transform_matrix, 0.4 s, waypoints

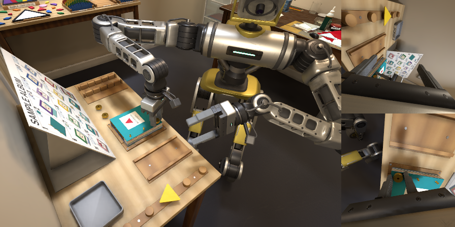R 327 -244 53, 0 0 -100, 98 -18 0, 31. L 413 -93 138, 56 -78 -29, 25 -17 95, 110. Base. Camera 796 -59 582, -69 -19 -70, -30 95 4
right matrix: 0.181 0.983 0.000 0.327 0.983 -0.181 0.002 -0.244 0.002 0.000 -1.000 0.053; gripper: 0.031
left matrix: 0.791 0.254 0.557 0.413 0.603 -0.171 -0.779 -0.093 -0.102 0.952 -0.289 0.138; gripper: 0.110
base: 0.000 0.000 0.000

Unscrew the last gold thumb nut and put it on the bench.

right matrix: 0.231 0.973 0.002 0.327 0.973 -0.231 0.003 -0.244 0.004 0.001 -1.000 0.053; gripper: 0.000
left matrix: 0.791 0.253 0.557 0.413 0.603 -0.171 -0.779 -0.093 -0.102 0.952 -0.288 0.139
